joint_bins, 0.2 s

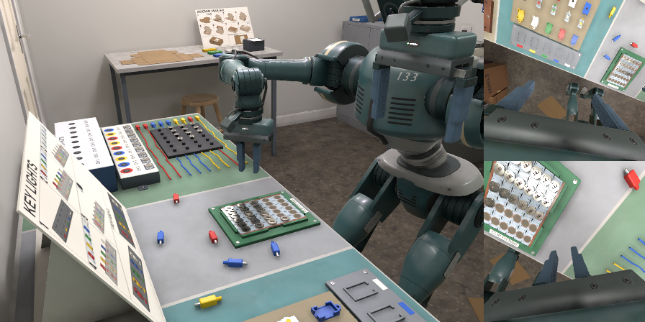R joints 95 34 -87 102 -85 95 31, 447 -113 69, 1 0 -100, 61 -79 1, 26. L joints 144 44 -121 75 -57 108 -154, 456 323 307, 0 0 -100, 0 -100 0, 110. Torso joints 251. Base. Camera 950 663 501, -48 -77 -41, -84 54 -3

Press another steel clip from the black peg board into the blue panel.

127 160 129 142 128 131 123 60 128 128 128 128 128 128 128 255 128 128 128 128
